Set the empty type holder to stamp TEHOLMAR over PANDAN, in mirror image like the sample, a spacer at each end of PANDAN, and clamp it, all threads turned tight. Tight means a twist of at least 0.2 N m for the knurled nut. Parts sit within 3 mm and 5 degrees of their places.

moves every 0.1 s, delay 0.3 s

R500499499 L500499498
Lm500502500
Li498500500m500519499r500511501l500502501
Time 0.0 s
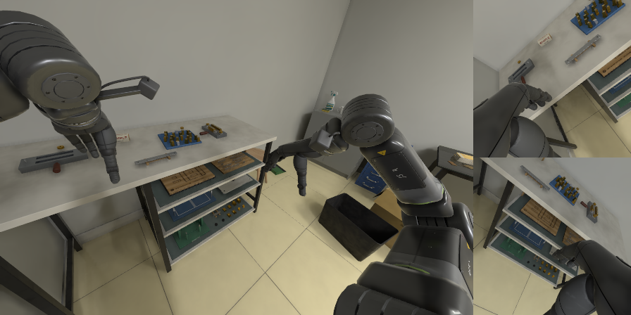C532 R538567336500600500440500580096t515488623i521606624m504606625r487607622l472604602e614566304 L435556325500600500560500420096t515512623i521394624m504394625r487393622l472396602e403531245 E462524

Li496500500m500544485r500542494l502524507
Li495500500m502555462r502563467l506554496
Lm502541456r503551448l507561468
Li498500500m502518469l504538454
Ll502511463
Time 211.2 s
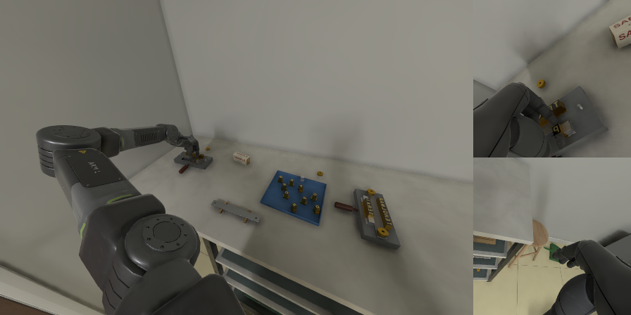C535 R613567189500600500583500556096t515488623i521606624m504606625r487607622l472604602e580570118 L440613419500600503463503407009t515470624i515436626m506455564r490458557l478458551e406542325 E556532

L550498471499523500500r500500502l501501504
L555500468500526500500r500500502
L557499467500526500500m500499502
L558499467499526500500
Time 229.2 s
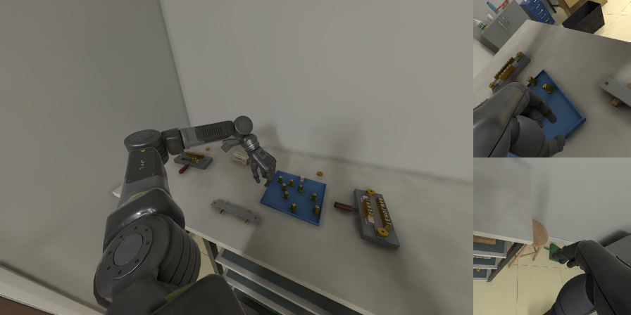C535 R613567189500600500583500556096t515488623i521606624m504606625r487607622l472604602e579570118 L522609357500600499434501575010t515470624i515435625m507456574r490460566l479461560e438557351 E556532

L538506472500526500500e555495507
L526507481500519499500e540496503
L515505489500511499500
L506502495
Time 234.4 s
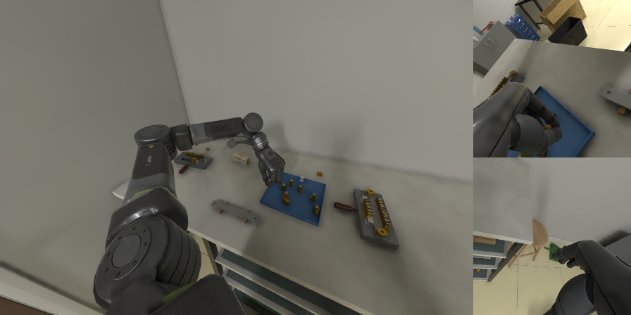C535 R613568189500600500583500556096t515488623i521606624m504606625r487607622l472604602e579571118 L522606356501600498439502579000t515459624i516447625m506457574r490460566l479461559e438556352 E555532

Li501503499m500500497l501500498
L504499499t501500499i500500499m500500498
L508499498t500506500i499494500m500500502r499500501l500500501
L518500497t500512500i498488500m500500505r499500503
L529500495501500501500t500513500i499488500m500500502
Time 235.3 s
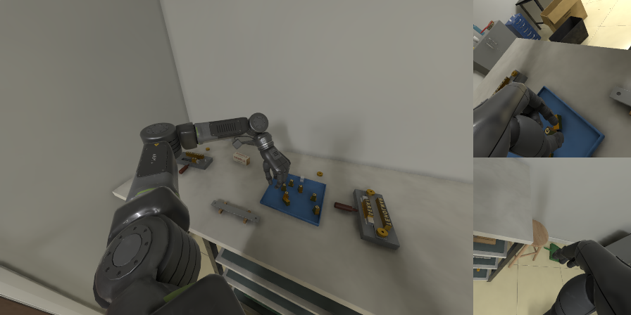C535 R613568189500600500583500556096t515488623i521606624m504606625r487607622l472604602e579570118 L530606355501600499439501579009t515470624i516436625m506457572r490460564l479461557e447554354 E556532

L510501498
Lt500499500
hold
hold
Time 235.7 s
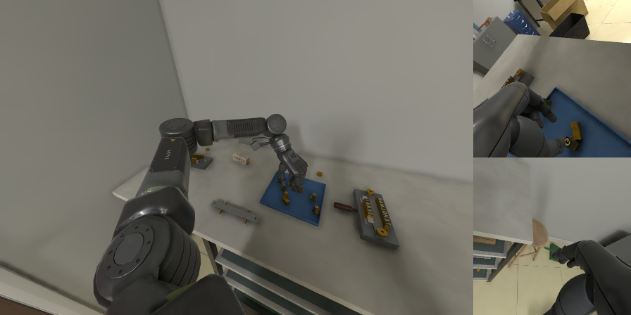C535 R613568189500600500583500556096t515488623i521606624m504606625r487607622l472604602e579570118 L541607352500600500439500579012t515473624i515434625m507457574r490460566l479461559e455554356 E556532

hold
L500500500500497500500t500501500
L499499499500493500500t500497500i500504499m500500499r500500499
L498499498500486500500t500500501i499500500m500499500r501500500
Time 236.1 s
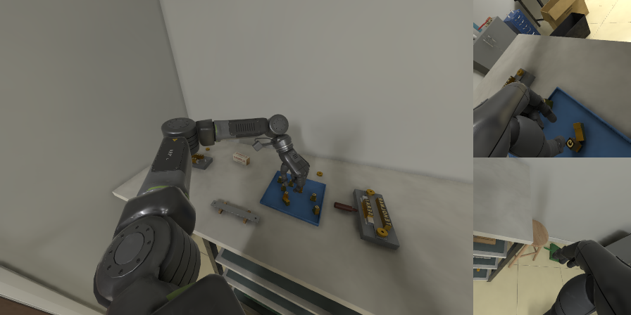C535 R613568189500600500583500556096t515488623i521606624m504606625r487607622l472604602e579570118 L542607352500600500439500579011t515472624i515434625m507457574r490460566l479461560e455554356 E556532

L498499497500478500500t500497499i500503499m500500499r500500499
L498500496500471500500t500501500i500498500m500500501r500500501e473500494
L497500495500466500500e472500493
L497499495500464499500i500498501e474500493
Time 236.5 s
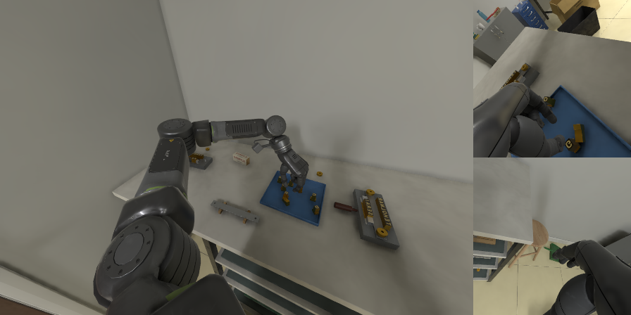C535 R613568189500600500583500556096t515488623i521606624m504606625r487607622l472604602e579571118 L541607352500600500426500567010t515471624i515436625m507456574r490460566l479461560e451554355 E556532

L497499495500463499500
L498500495500463500500
L498502495500464500500
L499507496500467500500
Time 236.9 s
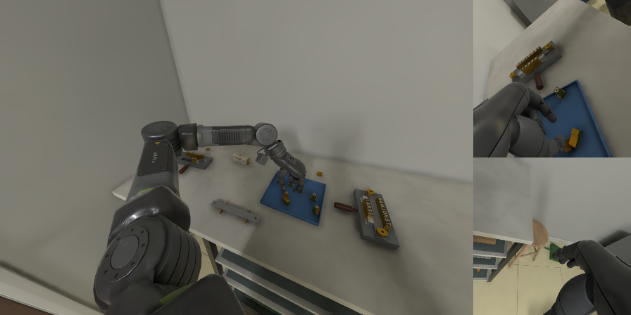C535 R613568189500600500583500556096t515488623i521606624m504606625r487607622l472604602e579570118 L540607350500600500403500525011t515471624i515434626m507457575r490460566l479461560e440554353 E556532

L499510497500472500500
L499511498500480500500
L500508499500488500500
hold
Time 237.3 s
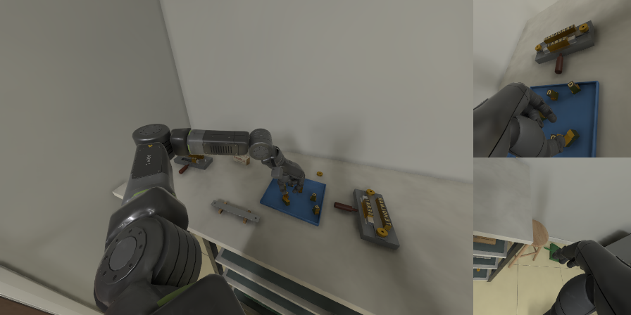C535 R613568189500600500583500556096t515488623i521606624m504606625r487607622l472604602e579570118 L539610348500600500402500481011t515471624i515434626m507457575r490460567l479461560e438555352 E556532

L500501500500498500500
hold
hold
L500504501
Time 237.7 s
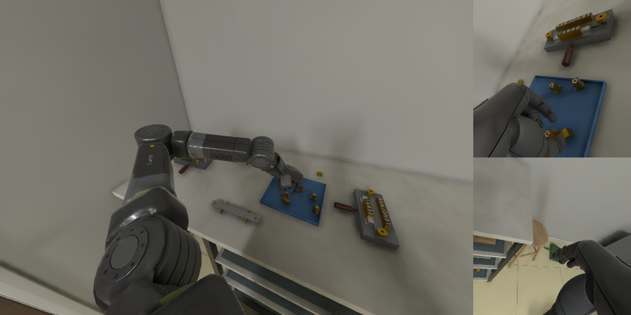C535 R613568189500600500583500556096t515488623i521606624m504606625r487607622l472604602e579570118 L539612348500600500404500471011t515471624i515434626m507457575r490460567l479461560e438556352 E556532

L500509501
L500513501
L501513500
L501512500
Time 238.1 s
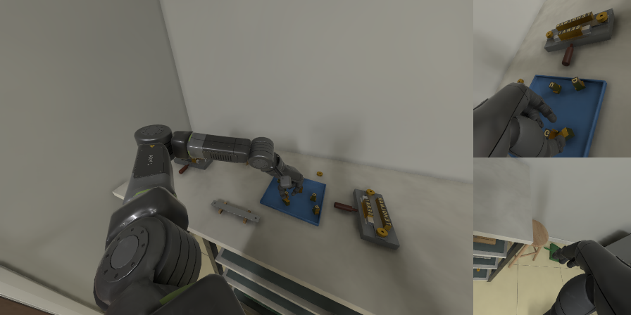C535 R613568189500600500583500556096t515488623i521606624m504606625r487607622l472604602e579570118 L539614348500600500404500470011t515471624i515434626m507457575r490460567l479461560e438556352 E556532

L500512500
L500510501
L500507500
hold
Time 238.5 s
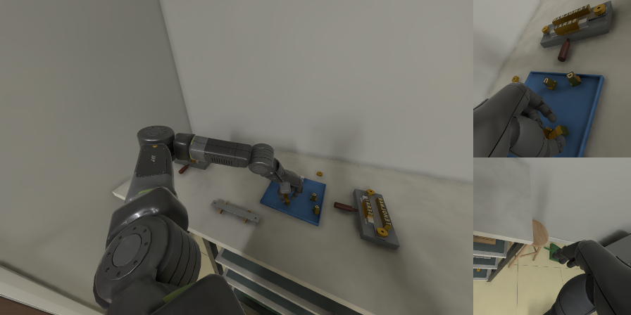C535 R613568189500600500583500556096t515488623i521606624m504606625r487607622l472604602e579570118 L539618348500600500404500470011t515471624i515434626m507457575r490460567l479461560e439557352 E556532

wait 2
L500501501
L500503501
L500505501
L500505500
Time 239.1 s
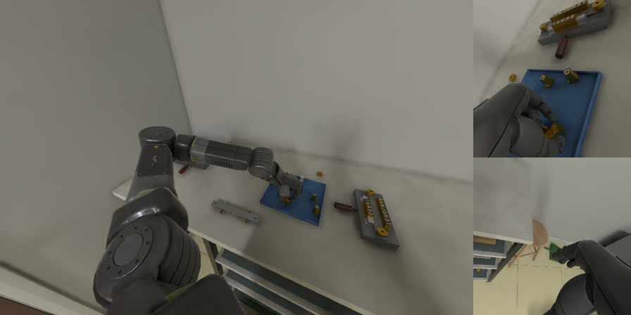C535 R613568189500600500583500556096t515488623i521606624m504606625r487607622l472604602e579570118 L539620348500600500404500470011t515471624i515434626m507457575r490460567l479461560e439557352 E556532

hold
hold
L501500500
hold
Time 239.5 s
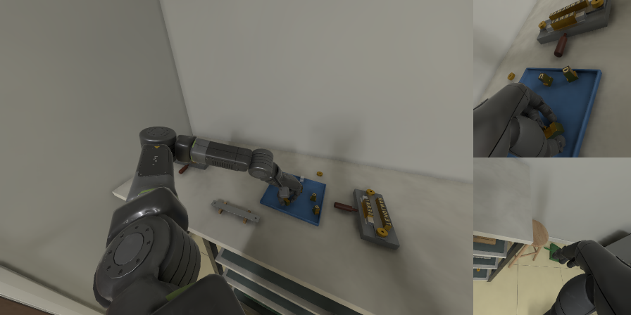C535 R613568189500600500583500556096t515488623i521606624m504606625r487607622l472604602e579570118 L539622348500600500404500470011t515471624i515434626m507457575r490460567l479461560e439558352 E556532

hold
Lt500499501i500502500
Lt500496500i500505500
Lt500495500i500506500
Lt500495500i500506500
Lt500496500i501506500
Lt500501500i501503500
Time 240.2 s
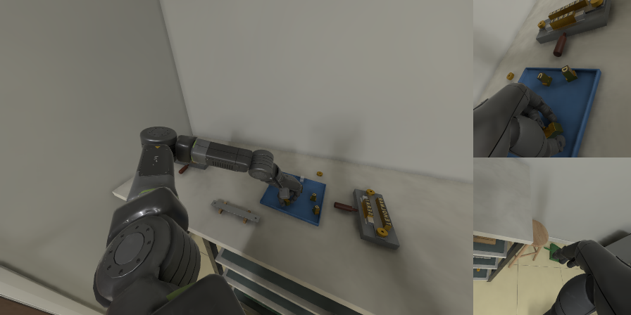C535 R613568189500600500583500556096t515488623i521606624m504606625r487607622l472604602e579570118 L539623348500600500404500470008t515469624i515437626m507457575r490460567l479461560e440558352 E556532

Lt500495498i501506497m500500499r500500499l500500499
Lt501490496i502511495m500500497r500500497l500500497
Lt502485495i502514495
L500498500m500500497r500500497l501500497
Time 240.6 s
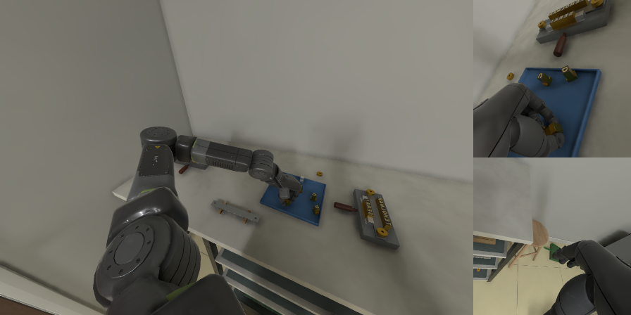C535 R613568189500600500583500556096t515488623i521606624m504606625r487607622l472604602e579570118 L539622348500600500404500470004t515468625i516441626m507457575r490460566l479461560e440558352 E556532

L500496500m500500497r500500497l501499498
L500493500i502513495m500500497r500500497l501499498
L500490500m500500497r500500497l500500498
L500488501m500500497r500500497l500500498
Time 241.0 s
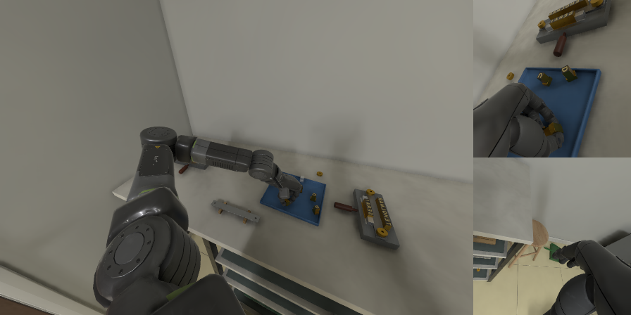C535 R613568189500600500583500556096t515488623i521606624m504606625r487607622l472604602e579570118 L539622348500600500404500470002t515466624i516442626m507457571r490460563l479461556e439557352 E556532

L500487501499500501500
L500482501m500500497r500499497l500499498e499494500
L500475501500499500500e498493499
L497476506500494500500m500500497l500499498
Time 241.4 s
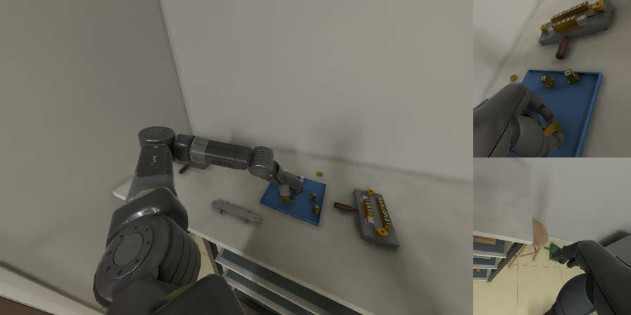C535 R613568189500600500583500556096t515488623i521606624m504606625r487607622l472604602e579570118 L539619348500600500404500470002t515466624i516443625m507456568r490460559l479460554e439557352 E556532

L493482513500489500500
L488489523500481500500m500499498r499499499l500499499
L484495531500473500500
L481499537500468500500
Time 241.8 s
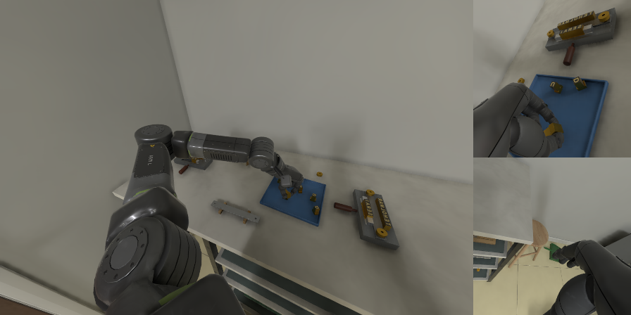C535 R613568189500600500583500556096t515488623i521606624m504606625r487607622l472604602e579571118 L538611350500600500406500466002t515466624i516443625m507456565r490459557l478459551e437556351 E556532

L480500541500465501500r500498499
L479502542500464501500
L479506541501464501500
L481512537501468500500
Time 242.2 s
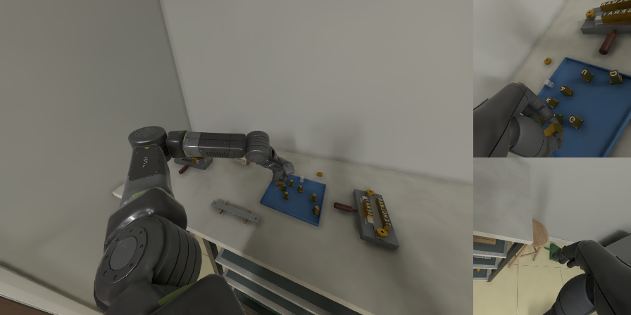C535 R613568189500600500583500556096t515488623i521606624m504606625r487607622l472604602e579571118 L532609362500600499424500434003t515466624i516443625m507455563r490458556l478458551e434557350 E556532

L484517533501472500500
L489517524500479501500
L493513515500487501500
L497511506500494500500e503497503
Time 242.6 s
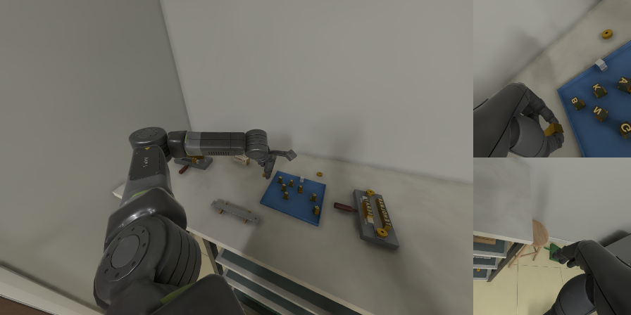C535 R613568189500600500583500556096t515488623i521606624m504606625r487607622l472604602e579571118 L524612378501600499462500408003t515466624i516443625m507455563r490457556l478458551e436557351 E556532

L499512501
L500512500
L500512500
L500509500
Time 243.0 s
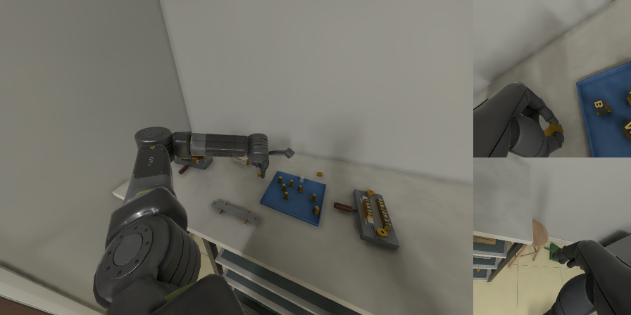C535 R613568189500600500583500556096t515488623i521606624m504606625r487607622l472604602e579571118 L521618383500600499478499402003t515466624i516443625m507455563r490457556l478458551e438556351 E556532

L500506500
hold
L500500500
hold
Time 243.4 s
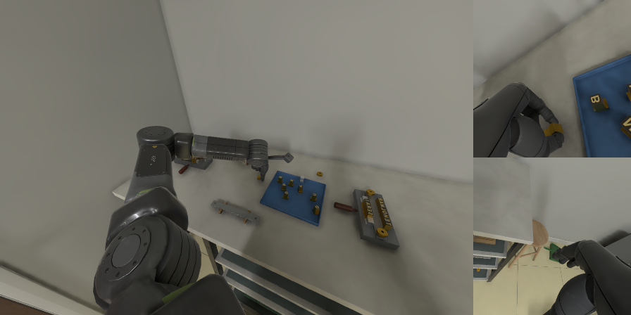C535 R613568189500600500583500556096t515488623i521606624m504606625r487607622l472604602e579571118 L521622383500600499478499402003t515466624i516443625m507455563r490457556l478458551e438557352 E556532

hold
L500500500
L500502500
L500504500
L501504500
L501504500
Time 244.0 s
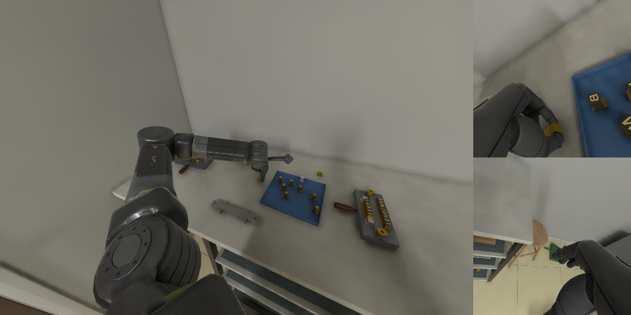C535 R613568189500600500583500556096t515488623i521606624m504606625r487607622l472604602e579571118 L521623383500600499478499402003t515466624i516443625m507455563r490457556l478458551e438557352 E556532

L500503500
L500502500
L500499500
hold
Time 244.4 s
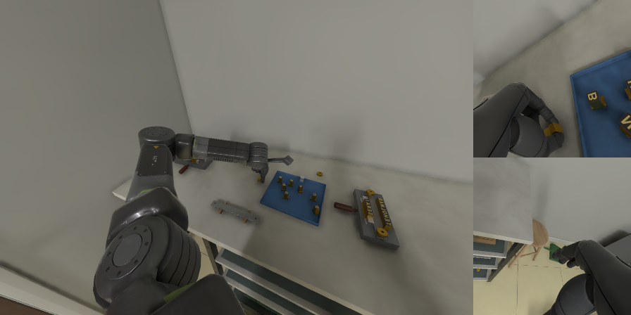C535 R613568189500600500583500556096t515488623i521606624m504606625r487607622l472604602e579571118 L522624383500600500478500402003t515466624i516443625m507455563r490457556l478458551e439557352 E556532

hold
hold
hold
hold
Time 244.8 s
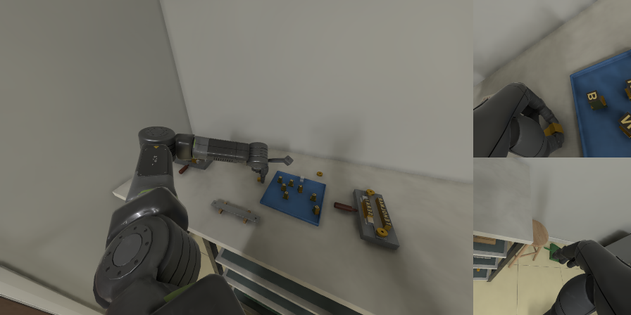C535 R613568189500600500583500556096t515488623i521606624m504606625r487607622l472604602e579571118 L522624383500600499478500402003t515466624i516443625m507455563r490457556l478458551e439557352 E556532

Lt501493498i501506498
Lt501500500i500501500
Lt500501500i500499500
Lt500502500i500499500
Lt500502500i500498500
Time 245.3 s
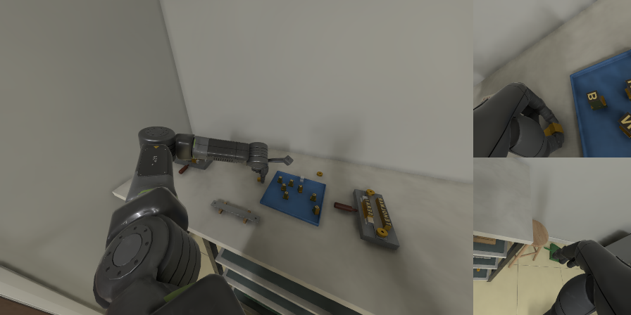C535 R613568189500600500583500556096t515488623i521606624m504606625r487607622l472604602e579571118 L522624383500600499478499402004t516467624i516442625m507455563r490457556l478458551e439557352 E556532

Lt500502500i500497500
Lt500503500i500497500
Lt500501500i499496500m500500501r500501501l500500501
Lt500501500i499497500m500500502r500502504l500502504
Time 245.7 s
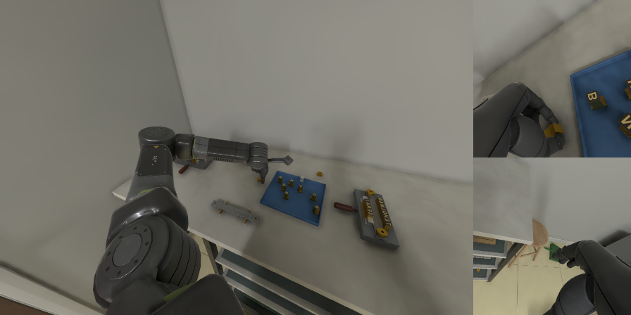C535 R613568189500600500583500556096t515488623i521606624m504606625r487607622l472604602e579571118 L522624383500600499478499402007t516470624i516440625m507455563r490457556l478458551e439557352 E556532

Lm500501507l500501503
Li500498500m500501505r500502506l500501504
L500499500i500499500l500500503
Lm499500502r500500504l500500502
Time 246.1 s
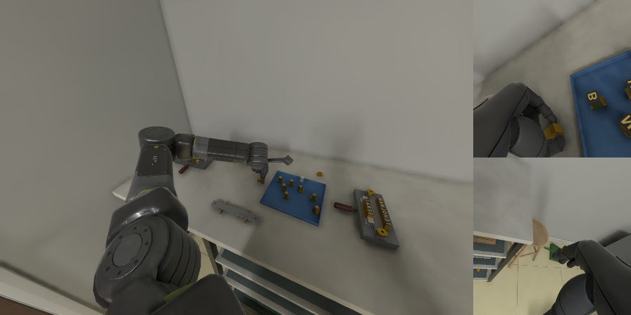C535 R613568189500600500583500556096t515488623i521606624m504606625r487607622l472604602e579571118 L522624383500600499478499402011t515471624i515436625m507456566r490459559l478459554e439557352 E556532

Lm499501503r500500502l501500502
Lm500501503r500500502
Lm500500502r500500502
Lm500500502l500501501
L500499500r500500501
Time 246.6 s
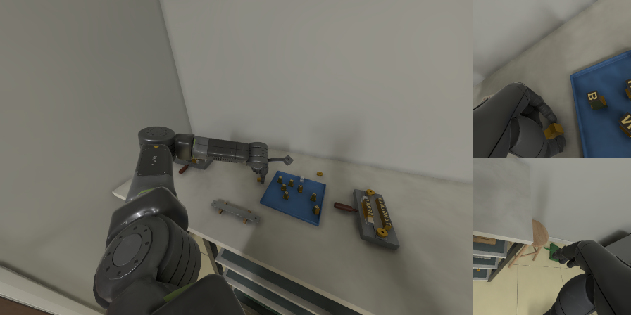C535 R613568189500600500583500556096t515488623i521606624m504606625r487607622l472604602e579571118 L521624383500600499478499402011t515471624i515435626m506457571r490460564l478460557e439557352 E556532

L500495500m500499502l500501501
L500488500
L500478500l501500501
L500470500500500499500
L499467500499500495500
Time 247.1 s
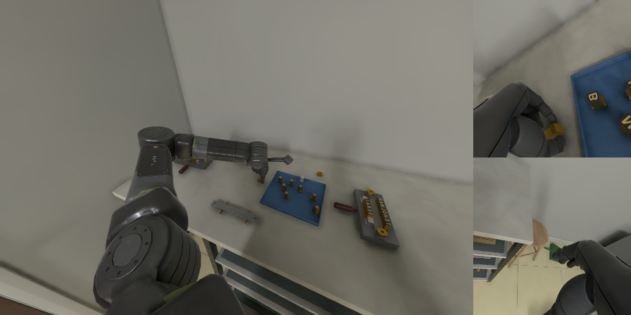C535 R613568189500600500583500556096t515488623i521606624m504606625r487607622l472604602e579571118 L521622383500600499478499402011t515471624i515435626m506457574r490460566l478461559e438557352 E556532

L497470500498500490500
L494479501497500485500
L492488502496500480500
L491496502495500476500
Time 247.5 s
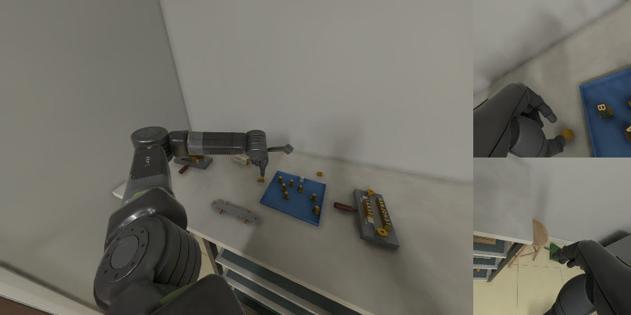C535 R613568189500600500583500556096t515488623i521606624m504606625r487607622l472604602e579571118 L521610383507600498478500402011t515471624i515435626m506456574r490460566l479461559e433557350 E556532

L490500502494500475500
L490504502494500474500
L491508502495500475500e472516474
L493514502495499477500
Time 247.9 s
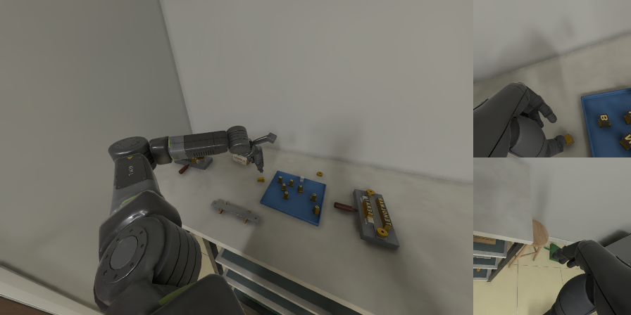C535 R613568189500600500583500556096t515488623i521606624m504606625r487607622l472604602e579571118 L519607383536593492478500402011t515471624i515435626m506456574r490460566l479461559e420562342 E556532

L495517502496500480500
L496516501497500486500
L497511500499500492500
L500505500
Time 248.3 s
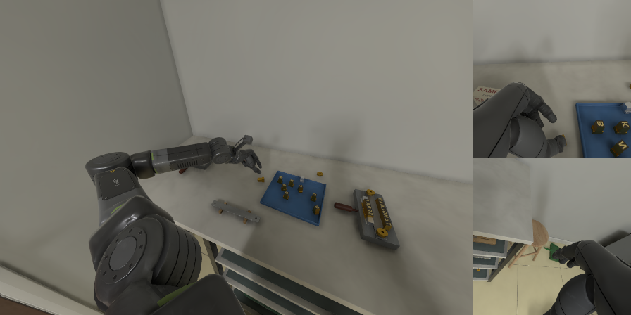C535 R613568189500600500583500556096t515488623i521606624m504606625r487607622l472604602e579571118 L517611384563577486478500402011t515471624i515435626m506456574r490460566l479461559e411567333 E556532

hold
hold
hold
hold
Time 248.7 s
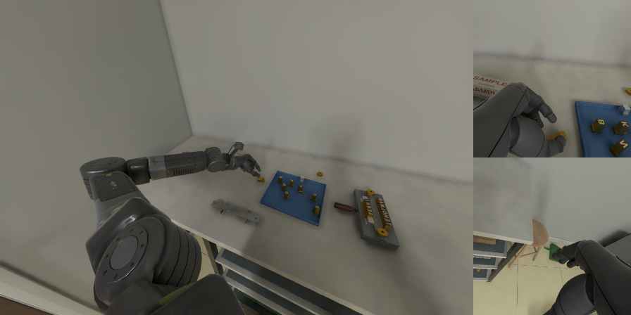C535 R613568189500600500583500556096t515488623i521606624m504606625r487607622l472604602e579571118 L516614384568572485478501402011t515471624i515435626m506456574r490460566l479461559e409568332 E556532

hold
hold
L502500501
hold
L502500501
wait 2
L501504500499500500500
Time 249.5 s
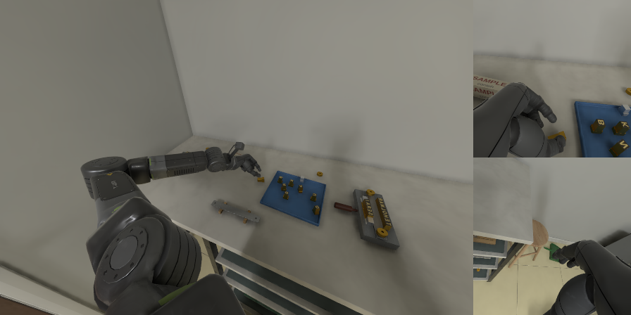C535 R613568189500600500583500556096t515488623i521606624m504606625r487607622l472604602e579571118 L517614384568572485478501402011t515471624i515435626m506456574r490460566l479461559e409568332 E556532

L501508500499501499500
L501511500
L500512500500502500500
L500513500
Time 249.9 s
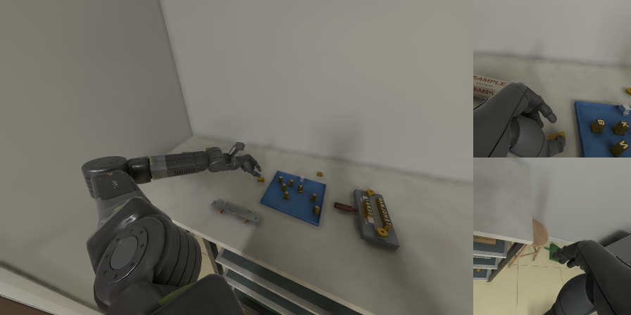C535 R613568189500600500583500556096t515488623i521606624m504606625r487607622l472604602e579571118 L517616384569571484477500403011t515471624i515435626m506456574r490460566l479461559e410567332 E556532

L500512500499501500500
L501509500
L501505500
L501502500
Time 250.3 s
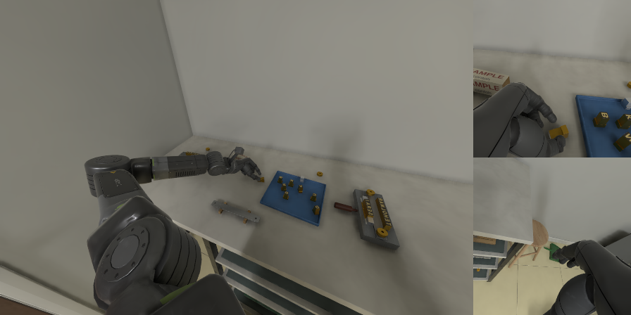C535 R613568189500600500583500556096t515488623i521606624m504606625r487607622l472604602e579571118 L517621384568571483476500403011t515471624i515435626m506456574r490460566l479461559e411567333 E556532

hold
L501500500
hold
hold
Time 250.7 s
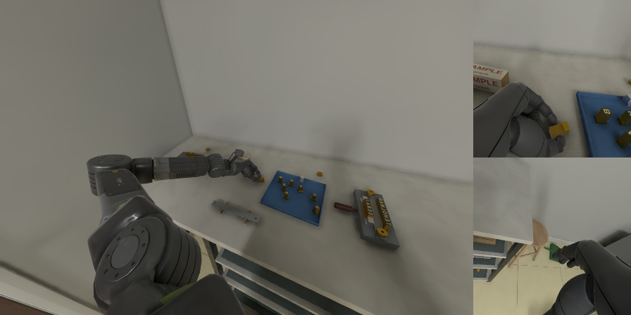C535 R613568189500600500583500556096t515488623i521606624m504606625r487607622l472604602e579571118 L517622384568571483476499403011t515471624i515435626m506456574r490460566l479461559e411567334 E556532

L501501501
L501503500
L501505500
L501504500e502496503
L500503501e501494502
hold
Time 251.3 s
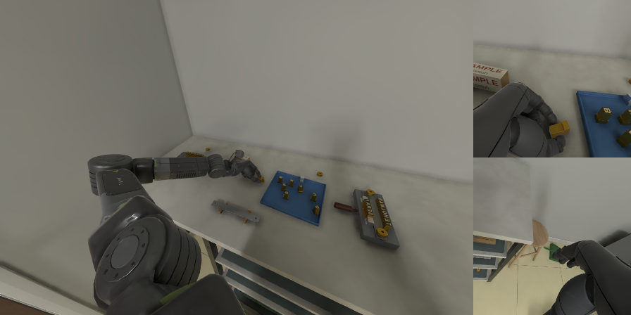C535 R613568189500600500583500556096t515488623i521606624m504606625r487607622l472604602e579571118 L517623383568571483476499403011t515471624i515435626m506456574r490460566l479461559e411567334 E556532

L501500500
hold
hold
Lt500499500i500502500
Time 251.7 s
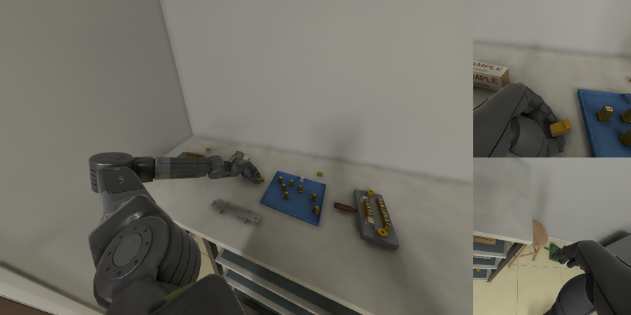C535 R613568189500600500583500556096t515488623i521606624m504606625r487607622l472604602e579571118 L517624384568571483476499403011t515471624i515435626m506456574r490460566l479461559e412566335 E556532

Lt499496500i500505500
Li500505500
Lt500496500i501506500
Lt500496500i501506500
Lt500496500i501506500
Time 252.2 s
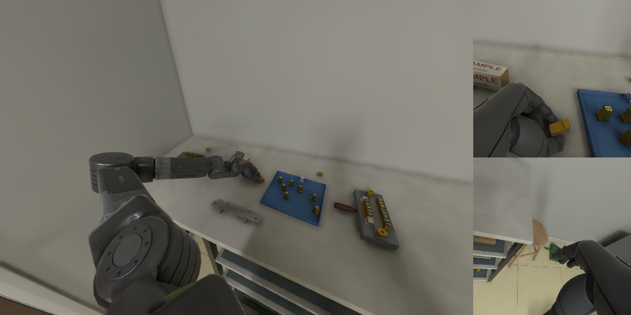C535 R613568189500600500583500556096t515488623i521606624m504606625r487607622l472604602e579571118 L517624384568571483476499403006t515468624i515438626m506456574r490460566l479461559e412566335 E556532

Lt500497499i500504498
Lt501492497i501509496m500500498r500500498l500500498
Lt501486495i502514494m500500497r500500497
L501499501m500500497l500500497
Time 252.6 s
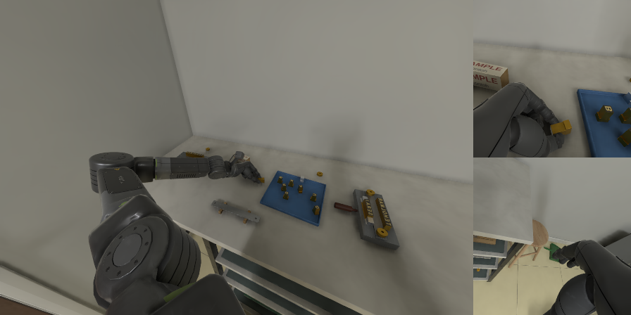C535 R613568189500600500583500556096t515488623i521606624m504606625r487607622l472604602e579571118 L517624384568571483476499403003t515467625i516442626m506456574r490460566l479461559e412566335 E556532

L501497501m500500497r500500497
L501494500t502487496m500500497r500500497l501499498
L501490500m500500497l501499498
L501487500m500500497r500500497l500499498
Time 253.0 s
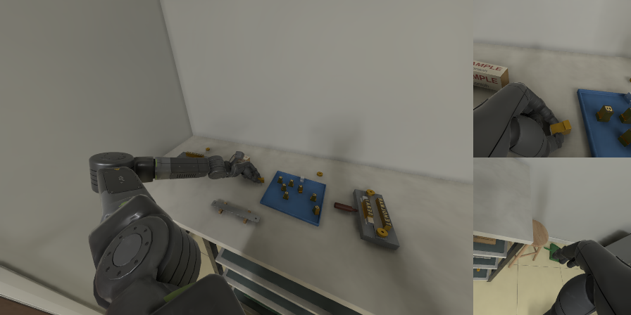C535 R613568189500600500583500556096t515488623i521606624m504606625r487607622l472604602e579571118 L517624384568571483476499403002t514466624i516442625m507456571r490460563l479460556e412566335 E556532

L500486500
L500481500t502486496m500500497r500499497l500500498
L501474500
L502472501501501503500m500500497r500499498l500499498
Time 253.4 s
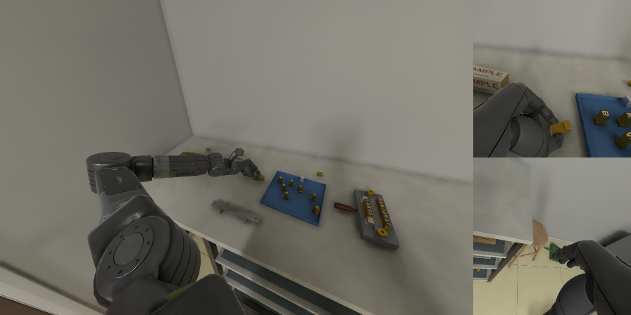C535 R613568189500600500583500556096t515488623i521606624m504606625r487607622l472604602e579571118 L517620384568571483476499403002t515466624i516442625m507456567r490460559l479459554e411565334 E556532

L501476501502502506500
L501484501503504511500
L501491501504506517500m500499498r499499499
L502496502506507522500
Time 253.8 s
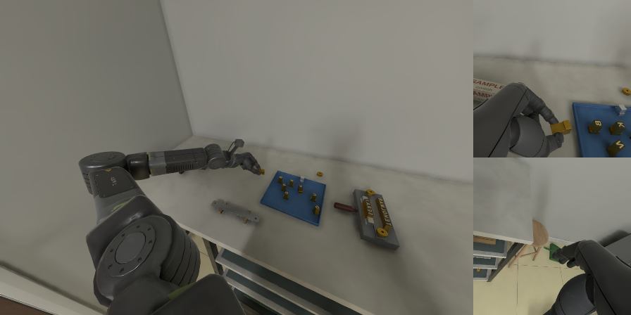C535 R613568189500600500583500556096t515488623i521606624m504606625r487607622l472604602e579571118 L517610384565574483475500403002t515466624i516442625m507456564r490459557l478459552e410564333 E556532

L502498502508508524500
L502498502509508525500
L502498501510509525500
L502498501511509524500
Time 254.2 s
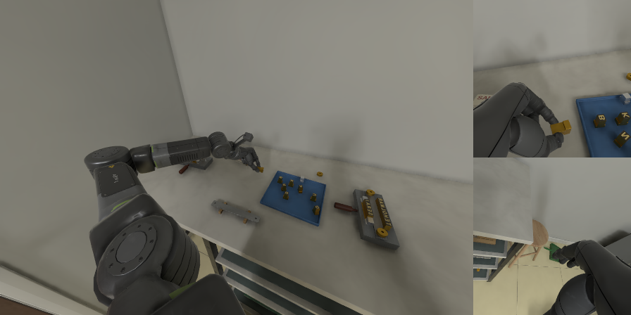C535 R613568189500600500583500556096t515488623i521606624m504606625r487607622l472604602e579571118 L516609384542589485467500406003t515466624i516442625m507455563r490458556l478458551e415562337 E556532

L502499501511509524500
L501499500512508524500
L501499500512508524500
L501500499513508523500
